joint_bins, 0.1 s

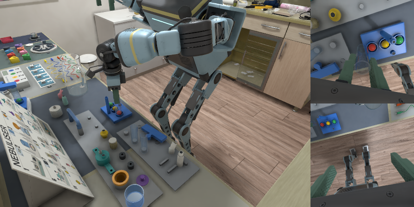R joints 150 33 -77 103 -56 111 -100, 396 -136 434, 0 0 -100, 0 -100 0, 110. L joints 131 27 -111 95 100 -75 35, 527 123 129, -1 2 -100, -49 -87 -1, 28. Torso joints 373. Base. Camera 835 755 613, -51 -62 -60, -78 63 0

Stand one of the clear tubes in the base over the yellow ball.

127 128 128 128 128 128 128 255 126 118 129 125 128 129 135 59 129 128 128 128
